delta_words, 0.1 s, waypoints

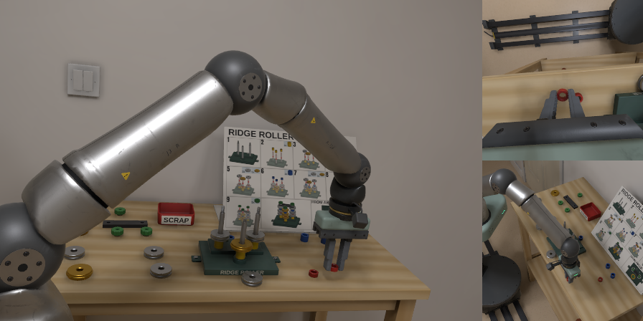R 260 434 849, 0 100 0, -98 0 -19, 20. Base. Camera 1319, 3 25 97, 99 -12 0

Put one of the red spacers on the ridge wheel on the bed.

R left 67 up 38 away 7 tipaway 0 close 9 B500500500
